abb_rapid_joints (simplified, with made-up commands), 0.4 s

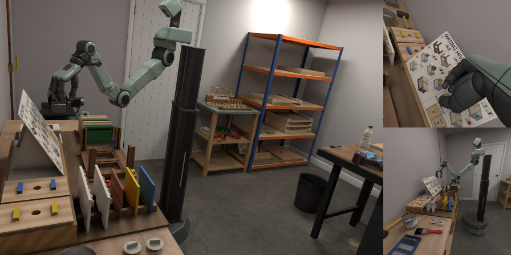R joints -32 47 98 6 -109 -5, 627 383 346, -1 0 -100, 76 65 -1, 19, tips 20 37 149, 27 75 150, 5 75 150, -16 76 146. Torso joints 731. Base. Camera 603 1740 679, -40 -87 -29, -92 37 15
MoveAbsJ [-31.6,47.2,98.2,5.8,-109.1,-5.5], v10, fine, tool0;
g_MoveTo 19.1;
Set_thumb [19.8,36.9,148.6];
Set_index [27.1,74.9,150.3];
Set_middle [5.3,75.1,150.0];
Set_ring [-16.1,75.9,145.5];
Set_torso [730.7];
Set_base [0.0,0.0,0.0];

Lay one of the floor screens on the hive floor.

MoveAbsJ [-20.3,42.0,99.4,21.5,-108.8,-22.0], v300, fine, tool0;
g_MoveTo 19.3;
Set_thumb [19.7,37.1,148.5];
Set_middle [5.3,75.0,150.0];
Set_ring [-16.1,75.5,145.5];
